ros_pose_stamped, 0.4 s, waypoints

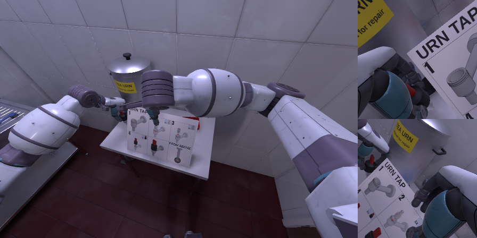R 522 48 333, 5 2 -100, 99 10 6, 41, tips 21 27 153, 33 89 155, 9 88 154. L 694 271 187, -1 2 -100, -87 49 2, 32, tips 22 -32 153, 35 -83 155, 9 -85 154. Base. Camera 140 -9 721, 67 -8 -74, -12 -99 0
right_pose: {position: {x: 0.5219, y: 0.0484, z: 0.3331}, orientation: {x: 0.670, y: 0.742, z: 0.026, w: 0.013}}
right_gripper: {position: 0.0409}
right_thumb: {thumb_x: 0.0213, thumb_y: 0.0272, thumb_z: 0.1534}
right_index: {index_x: 0.0335, index_y: 0.0886, index_z: 0.1547}
right_middle: {middle_x: 0.0088, middle_y: 0.0884, middle_z: 0.1543}
left_pose: {position: {x: 0.6945, y: 0.2706, z: 0.1872}, orientation: {x: -0.503, y: 0.864, z: 0.012, w: 0.003}}
left_gripper: {position: 0.0315}
left_thumb: {thumb_x: 0.0215, thumb_y: -0.0321, thumb_z: 0.1530}
left_index: {index_x: 0.0346, index_y: -0.0834, index_z: 0.1551}
left_middle: {middle_x: 0.0089, middle_y: -0.0846, middle_z: 0.1539}
base: {forward: 0.0000, left: 0.0000, turn_left: 0.000}

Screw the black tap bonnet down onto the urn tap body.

right_pose: {position: {x: 0.5221, y: 0.0481, z: 0.3334}, orientation: {x: 0.670, y: 0.742, z: 0.026, w: 0.013}}
right_gripper: {position: 0.0412}
right_thumb: {thumb_x: 0.0214, thumb_y: 0.0273, thumb_z: 0.1534}
right_middle: {middle_x: 0.0088, middle_y: 0.0884, middle_z: 0.1550}
left_pose: {position: {x: 0.6956, y: 0.2699, z: 0.1871}, orientation: {x: -0.391, y: 0.920, z: 0.003, w: -0.002}}
left_gripper: {position: 0.0166}
left_thumb: {thumb_x: 0.0235, thumb_y: -0.0537, thumb_z: 0.1472}
left_index: {index_x: 0.0325, index_y: -0.0697, index_z: 0.1519}
left_middle: {middle_x: 0.0087, middle_y: -0.0749, middle_z: 0.1505}
base: {forward: -0.0001, left: 0.0001, turn_left: 0.000}
